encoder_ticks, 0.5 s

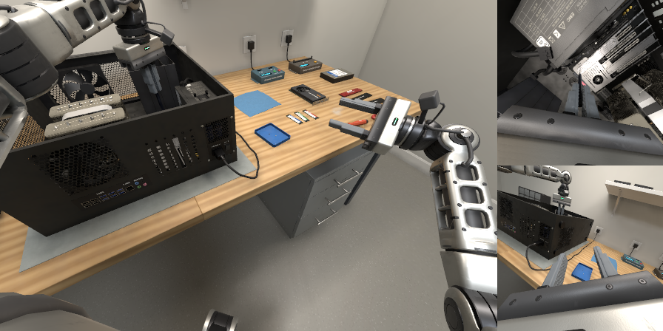R joints 35 15 -7 81 -83 69 -94, 568 -83 166, 32 95 0, 82 -28 51, 50. L joints 99 37 -90 35 -91 95 -103, 592 423 160, 6 2 -100, -98 19 -5, 8. Torso joints 344. Camera 118 20 409, 68 18 -71, 25 -97 0
2447,2217,1970,2974,1107,2830,984,50,3171,2473,1021,2445,1010,3131,873,8,344

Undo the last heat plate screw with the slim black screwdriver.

2447,2217,1970,2973,1106,2830,983,50,3158,2469,1025,2437,1008,3121,1141,0,344
